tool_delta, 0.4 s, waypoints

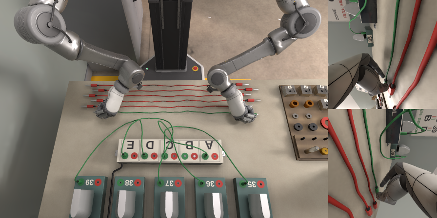R -310 821 355, -82 57 2, -2 0 -100, 8, tips 16 33 134, 17 68 136, 7 47 80, -11 44 71. L 340 831 331, 82 57 -1, 1 0 100, 8, tips 16 -33 134, 17 -68 135, 7 -47 81, -11 -43 71. Base. Camera 844, -3 92 40, 100 4 0

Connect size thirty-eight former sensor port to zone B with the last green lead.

R511499508500500500499t500500500i500500500m500500500r500500500 L504501502500500500499t500500500i500500500m500500500r500500500 B500500500
